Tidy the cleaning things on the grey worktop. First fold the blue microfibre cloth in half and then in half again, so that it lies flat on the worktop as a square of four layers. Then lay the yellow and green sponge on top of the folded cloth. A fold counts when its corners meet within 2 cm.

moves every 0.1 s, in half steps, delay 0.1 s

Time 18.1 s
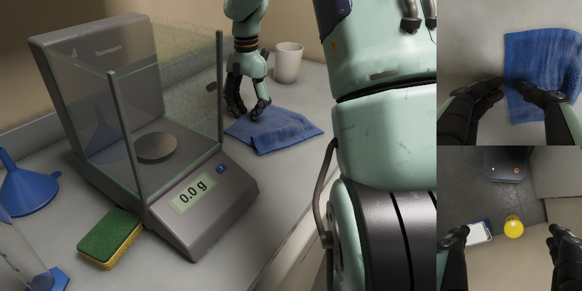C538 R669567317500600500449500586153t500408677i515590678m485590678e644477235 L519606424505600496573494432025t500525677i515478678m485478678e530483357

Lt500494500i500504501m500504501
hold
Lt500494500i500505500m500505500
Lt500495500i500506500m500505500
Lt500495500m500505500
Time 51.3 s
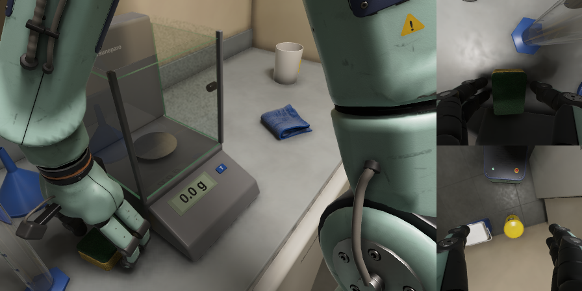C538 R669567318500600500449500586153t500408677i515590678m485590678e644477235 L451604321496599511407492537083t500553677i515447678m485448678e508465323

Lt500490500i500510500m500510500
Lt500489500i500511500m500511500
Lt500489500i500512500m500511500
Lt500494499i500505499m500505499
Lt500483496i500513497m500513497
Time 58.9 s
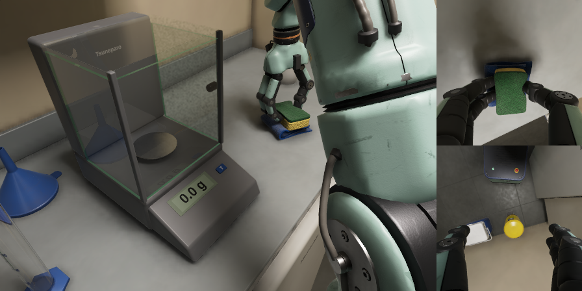C538 R669567318500600500449500586153t500408677i515590678m485590678e644477235 L544598415511599496590491543059t500542677i515460679m485460679e518477348

Lt500514499i500486499m500485499
Lt500507499i500493499m500493499
Lt500502500m500498500
Lt500499500
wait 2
L500484500e495496493
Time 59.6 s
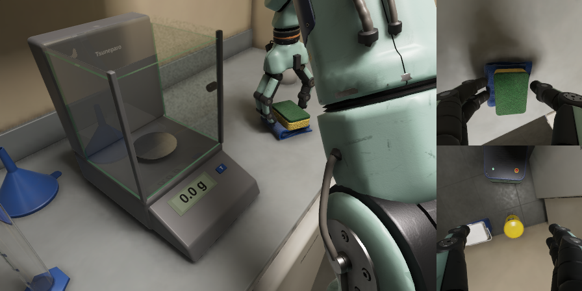C538 R669567318500600500449500586153t500408677i515590678m485590678e644477235 L544598415511599496590491543084t500554677i515448678m485448678e518477348

L499466498e496488484
L501444497
L507430495
L512418491
L514416486
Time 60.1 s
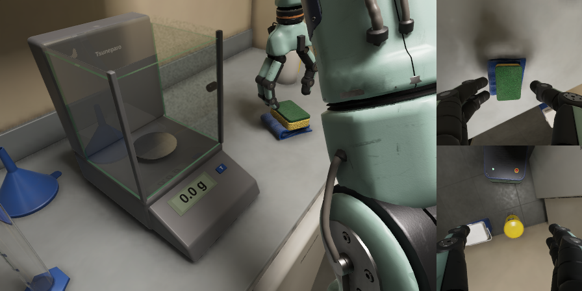C538 R669567318500600500449500586153t500408677i515590678m485590678e644477235 L546583414511599497590491543083t500554677i515448678m485448678e520471340

L519420482
L520432484
L517448487
L512464491
L507482495
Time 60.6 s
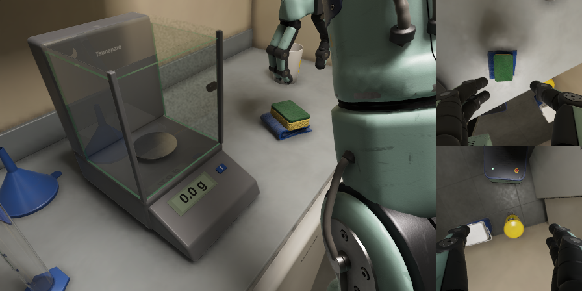C538 R669567318500600500449500586153t500408677i515590678m485590678e644477235 L550567411511599497590491543083t500554677i515448678m485448678e523466333

hold
L500500500
hold
hold
hold
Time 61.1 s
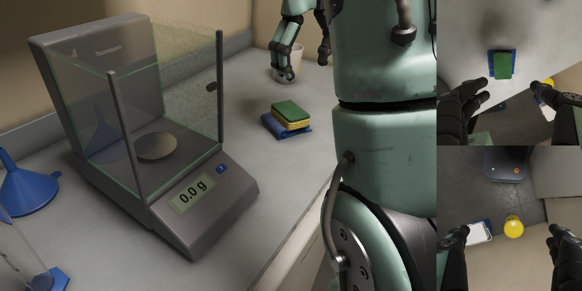C538 R669567318500600500449500586153t500408677i515590678m485590678e644477235 L550566410511599497590491543083t500554677i515448678m485448678e523465332

hold
hold
hold
hold
hold
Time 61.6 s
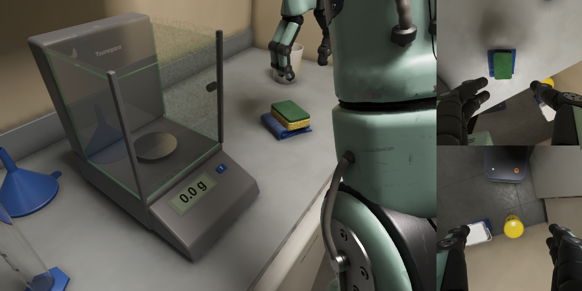C538 R669567318500600500449500586153t500408677i515590678m485590678e644477235 L550566410511599496590491543083t500554677i515448678m485448678e523465332

done
